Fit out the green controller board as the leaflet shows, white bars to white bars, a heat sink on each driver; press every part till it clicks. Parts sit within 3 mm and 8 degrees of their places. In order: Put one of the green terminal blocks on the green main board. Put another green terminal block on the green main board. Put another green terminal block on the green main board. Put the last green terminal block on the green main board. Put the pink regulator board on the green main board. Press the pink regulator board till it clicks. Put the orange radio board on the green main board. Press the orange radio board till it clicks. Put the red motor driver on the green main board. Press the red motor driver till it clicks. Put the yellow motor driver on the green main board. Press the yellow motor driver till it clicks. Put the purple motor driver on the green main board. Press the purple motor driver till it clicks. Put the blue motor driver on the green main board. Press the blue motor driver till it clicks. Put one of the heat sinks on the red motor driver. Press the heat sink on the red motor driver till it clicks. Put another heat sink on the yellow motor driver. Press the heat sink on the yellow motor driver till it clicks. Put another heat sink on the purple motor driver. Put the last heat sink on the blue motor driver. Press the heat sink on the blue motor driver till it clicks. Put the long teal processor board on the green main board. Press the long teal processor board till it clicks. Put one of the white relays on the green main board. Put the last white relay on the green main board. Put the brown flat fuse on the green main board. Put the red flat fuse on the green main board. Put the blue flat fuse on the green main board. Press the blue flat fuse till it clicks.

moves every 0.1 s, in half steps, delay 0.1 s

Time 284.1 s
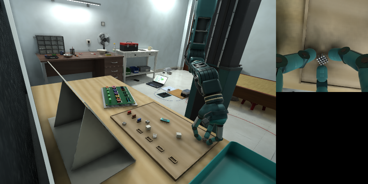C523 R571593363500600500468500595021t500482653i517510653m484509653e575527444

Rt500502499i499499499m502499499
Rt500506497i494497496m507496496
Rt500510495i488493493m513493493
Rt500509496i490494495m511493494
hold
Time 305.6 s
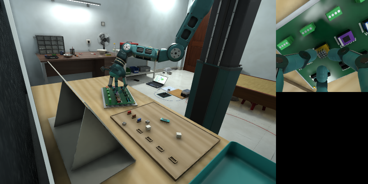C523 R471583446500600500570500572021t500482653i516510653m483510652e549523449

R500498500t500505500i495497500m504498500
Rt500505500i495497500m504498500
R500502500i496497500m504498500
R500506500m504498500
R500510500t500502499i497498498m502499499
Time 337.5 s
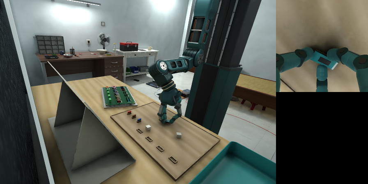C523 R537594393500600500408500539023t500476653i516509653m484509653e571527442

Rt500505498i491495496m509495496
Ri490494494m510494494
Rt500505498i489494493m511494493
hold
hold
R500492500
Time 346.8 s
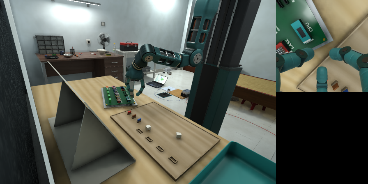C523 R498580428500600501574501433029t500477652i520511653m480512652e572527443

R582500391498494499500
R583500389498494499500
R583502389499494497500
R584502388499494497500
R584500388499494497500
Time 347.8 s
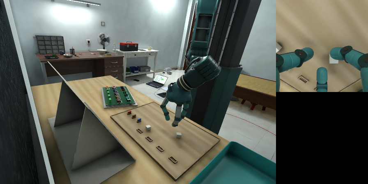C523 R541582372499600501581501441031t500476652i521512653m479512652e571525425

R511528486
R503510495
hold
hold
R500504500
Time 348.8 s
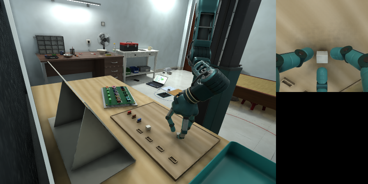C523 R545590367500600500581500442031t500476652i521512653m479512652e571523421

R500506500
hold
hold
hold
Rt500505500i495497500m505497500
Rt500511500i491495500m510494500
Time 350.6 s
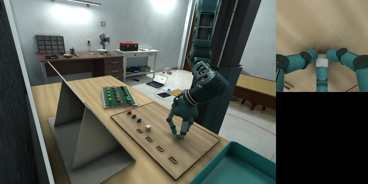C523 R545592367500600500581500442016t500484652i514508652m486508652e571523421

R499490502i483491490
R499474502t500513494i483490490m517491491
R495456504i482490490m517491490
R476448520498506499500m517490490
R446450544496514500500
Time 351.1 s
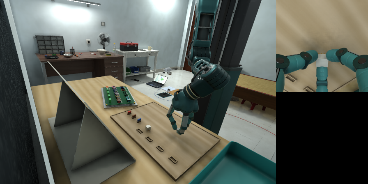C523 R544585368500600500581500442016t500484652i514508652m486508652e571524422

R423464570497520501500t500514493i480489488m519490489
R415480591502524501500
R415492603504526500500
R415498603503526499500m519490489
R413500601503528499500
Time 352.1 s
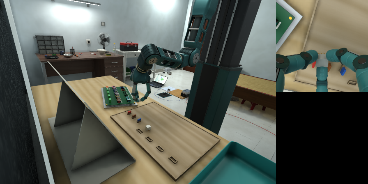C523 R501578416501600500544499410016t500484652i514508652m486508652e564526437

R427500613502544501500
R434500617503548502500
R449502616503554502500
R470506613502562501500
R488520587502554501500
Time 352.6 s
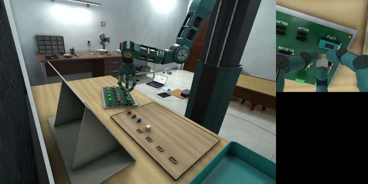C523 R485579447501600499501499400016t500484652i514508652m486508652e551524440

R498540546502532501500
R502540513502512501500
R503520499
R499504497502500501500
hold
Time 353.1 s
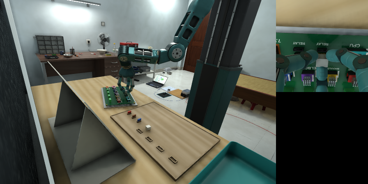C523 R485586456500600500481500402016t500484652i514508652m486508652e547522443

R500500500i480490489m519490489
R500502500501500498500i480490489m519490489
R499506502503498495500i480490489m519490489
R497508501503498495500i480490488m519490489
R498508499i480490488m519490489
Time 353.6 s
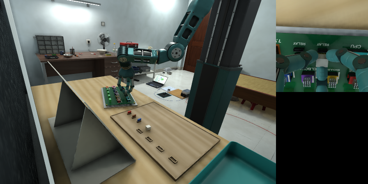C523 R484586456502600501481502402016t500484652i514508652m486508652e546522443

R500508500i480490488m519490489
R500506500i480490488m519491489
R500506500i480490489m519491489
Ri480490488m519491489
Ri480490488m519491489
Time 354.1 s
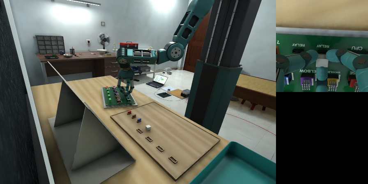C523 R484588456503600502481502402016t500484652i514508652m486508652e545521443

Ri480490489m519491489
Ri480490489m519491489
Rt500520489i473486482m526487482
R498500499t500522488i471485480m528486481
R498498499i471485479m528486480
Ri471484479m528486480
R500502500i471484479m528486480
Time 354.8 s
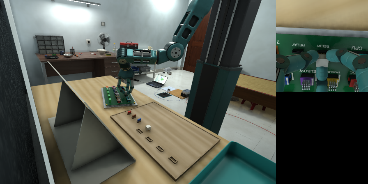C523 R484588456503600502481502402015t500485652i514508652m486508652e545521443

R500506500i471485479m528486480
R500510500i471485479m528486480
R498512499i471485479m528486480
R498516499t500521488i471485480m528486481
R500520500i471485480m528486481
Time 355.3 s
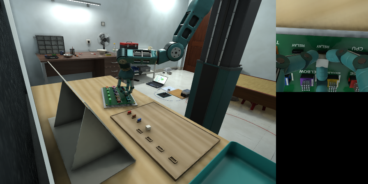C523 R484588456503600502482502402015t500485652i514508652m487508651e545521443

R500520500i471485480m528486481
Ri471485480m528486481
R498512499i471485480m528487481
R498506499i471485480m528487481
R498504499i471485480m528487481
Ri471485480m528487481
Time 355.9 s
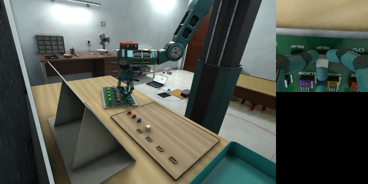C523 R484589456502600502482502402015t500485651i514508652m487508651e544521443

Ri471485480m528487481
Ri471485480m528487481
Ri471485480m528487481
Rt500511495i484492492m515493492
Rt500499500i499500500m501500500
Ri501500500m499500500
Rt500499500i501500500m499501500
R500504500t500499500i501501500m498501500
Rt500498500m498501500
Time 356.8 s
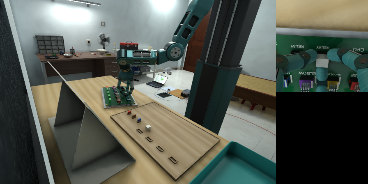C523 R484590456503600502482502402019t500482652i516510653m485509652e544521442

Rt500494500i505503499m495503500
Rt500494500
Rm496502501
Ri501501501
hold
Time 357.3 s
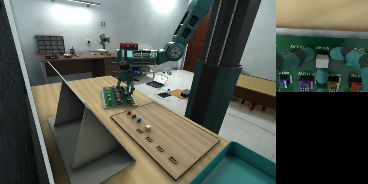C523 R484590456503600502482502402031t500476652i521512652m480512652e544521442

hold
R501476498t500501500
R495454492500504500500
R477450465499522506500
R456462435496542514500
R435476415492552524500
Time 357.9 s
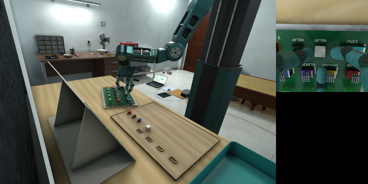C523 R482583453501600501475501403031t500476652i521512653m479512653e543521442

R424488410488556530500
R427496402482560529500
R439496394475564525500
R460496386471572517500
R484498382469580509500
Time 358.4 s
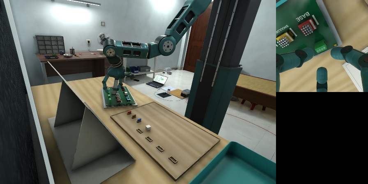C523 R464579427476597495432480430031t500476652i521512653m479512653e530513434

R512500383468586499500
R539500388469586490500
R570502402474584481500
R590504420479580473500
R606504439490574468500
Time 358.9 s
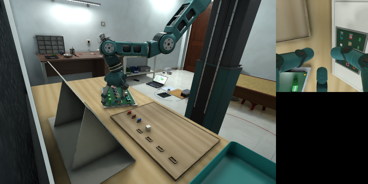C523 R470579398473596492404473502031t500476652i521512653m479512653e530512427

R616504454496568465500
R620506459501568468500
R615508456504570474500
R603516451502570485500
R589524452500566493500
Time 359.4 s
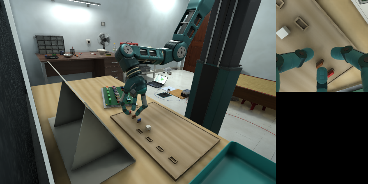C523 R500580384497600500422498563031t500476652i521512653m479512653e545520428

R562534465498548499500
R533538481497528501500
R511528493497512501500
hold
hold
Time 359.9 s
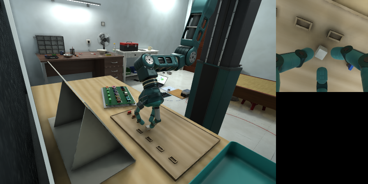C523 R514588376500600500450500587031t500476652i521512653m479512653e557524431

R500500500500500500500
hold
hold
R500502500
R501506503
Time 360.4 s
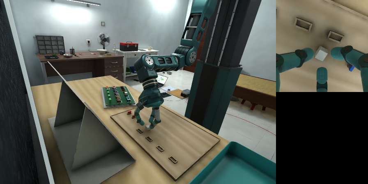C523 R514588376500600500450500587031t500476652i521512653m479512653e558524431

R501514503
R500518500
R500516500
R500510500
R500506500
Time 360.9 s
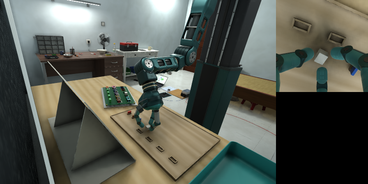C523 R514591376500600500450500587031t500476652i521512653m479512653e557524431

hold
hold
hold
Rt500505501i494497500m505497500
Rt500510501i490494500m509495500
Rt500502499i495497498m504497498
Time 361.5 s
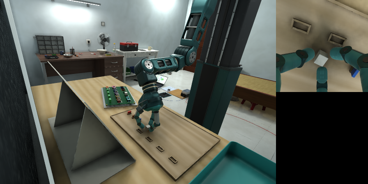C523 R514592376500600500450500587026t500479653i519511653m482511653e557524431

Rt500508496i488493494m511493495
Rt500513493i483490490m517490490
Rt500515493i481489489m519489489
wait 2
R500492500
R500484500
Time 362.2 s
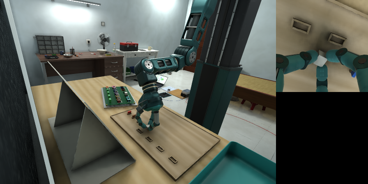C523 R514592376500600500450500587016t500484651i514508652m486508652e557524431

R499466502500502500500
R495450511500508500500
R484446544500526500500
R472452579500544500500
R463470609500560500500
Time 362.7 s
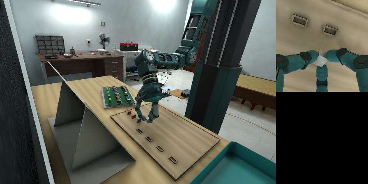C523 R513582380500600500458500591016t500484651i514508652m486508652e560525434

R457488622500568500500
R455500625503572499500
R455502625503572499500
R455502625502572501500
R454502627502572501500
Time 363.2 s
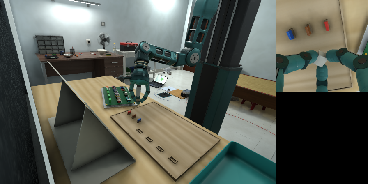C523 R502578411501600499517501599016t500484651i514508652m486508652e568527443

R454502627503572499500
R454502627503572499500
R454502627503572502500
R454502627503572502500
R456508619503568499500
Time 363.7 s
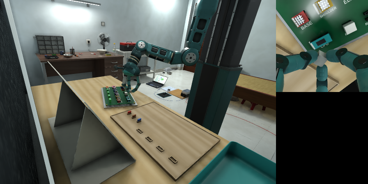C523 R490578444500600499573501568016t500484651i514508652m486508652e568527446

R462516603503560499500
R474532569502538501500
R486542534502518501500
R495530511t500513494i483489490m518488490
R499510502i483489490m518488490
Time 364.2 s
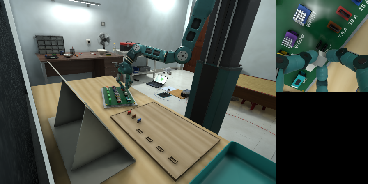C523 R482584466500600498595500531016t500484651i514508652m486508652e561526450

Ri483489490m518488489
R501502498502500501500i483489490m518488489
Ri483489490m518488489
R500500500i483489490m518488489
Ri483489490m518488489
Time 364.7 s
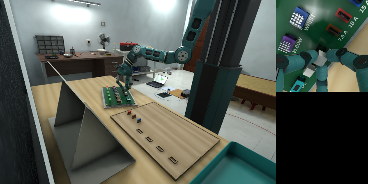C523 R482586466500600500595500530016t500484652i514508652m486508652e561526450

R499504502499500497500i483489490m518488489
R499508502498500496500i483488490m518488489
R497508501i483488490m518488489
R498506499i483488490m518488489
R500506500i483488490m518488489
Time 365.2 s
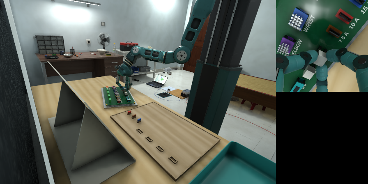C523 R481587466501600499595499530016t500484652i514508652m486508652e560525450

R503506499i483488490m518488489
Ri483488490m518488489
R500504500i483488490m518488489
Ri483488490m518487489
Ri483488489m518487488
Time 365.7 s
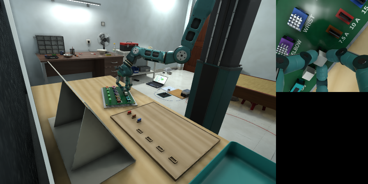C523 R481588466501600499595499530016t500484652i514508652m486508652e560525450

Rt500516492i480486486m521486485
R500504500t500520489i475483482m526483481
R500506500t500521489i474483481m527482480
R500510500i474483481m527482480
R500514500i474483481m527482480
